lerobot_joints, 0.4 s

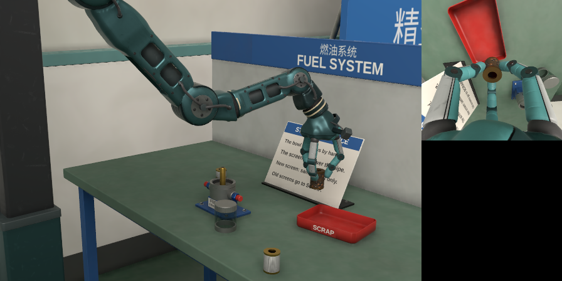R joints 16 34 71 -15 -68 -156, 599 -176 145, -1 0 -100, -78 62 1, 30, tips 0 -22 153, 21 12 153, -20 12 152. Torso joints 830. Base. Camera -452 -1026 567, 61 75 -25, 77 -63 0
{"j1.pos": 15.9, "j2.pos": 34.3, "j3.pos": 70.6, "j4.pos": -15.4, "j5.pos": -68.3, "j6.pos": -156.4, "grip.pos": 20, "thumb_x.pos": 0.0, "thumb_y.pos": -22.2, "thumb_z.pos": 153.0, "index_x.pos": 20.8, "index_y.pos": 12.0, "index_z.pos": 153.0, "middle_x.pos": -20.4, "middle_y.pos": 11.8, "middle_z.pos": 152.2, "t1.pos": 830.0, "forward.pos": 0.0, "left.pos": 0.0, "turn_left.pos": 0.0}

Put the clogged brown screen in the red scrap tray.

{"j1.pos": 15.9, "j2.pos": 33.6, "j3.pos": 60.1, "j4.pos": -17.1, "j5.pos": -57.3, "j6.pos": -152.8, "grip.pos": 10, "thumb_x.pos": 0.0, "thumb_y.pos": -11.7, "thumb_z.pos": 148.8, "index_x.pos": 9.8, "index_y.pos": 4.0, "index_z.pos": 147.0, "middle_x.pos": -9.9, "middle_y.pos": 6.3, "middle_z.pos": 147.7, "t1.pos": 830.0, "forward.pos": -0.1, "left.pos": 0.0, "turn_left.pos": 0.0}
